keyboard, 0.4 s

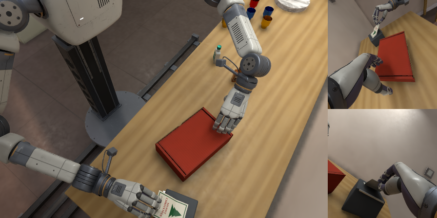R -22 694 86, 78 56 -30, 52 -83 -19, 0, tips 15 39 124, 21 51 125, 4 55 125, -12 48 122, -28 51 110. L 211 702 378, -9 99 4, 42 0 91, 86, tips 15 3 124, 21 -97 125, 4 -98 125, -12 -98 122, -28 -98 106. Base. Camera 823, 0 86 51, 100 0 0

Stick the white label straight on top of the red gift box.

R> d35 r32 w57 k2 e7 l5 thumb 1 4 -2 index -1 -3 -2 middle 0 -2 -1 L> d27 r2 w9 k1 e11 l2
